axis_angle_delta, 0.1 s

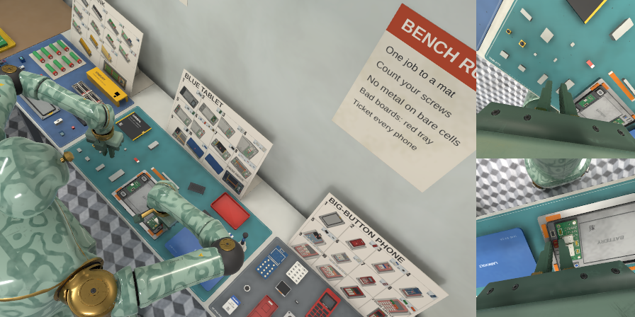R 388 -100 30, 0 0 -100, 1 100 0, 13. L 406 210 85, 0 0 -100, 49 -87 0, 15. Base. Camera 57 -499 1282, 48 27 -84, 68 -72 15

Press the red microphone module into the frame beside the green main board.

right position: 0.0 -0.2 0.2
left position: 0.0 0.0 0.0
base: 0.0 0.0 0.0
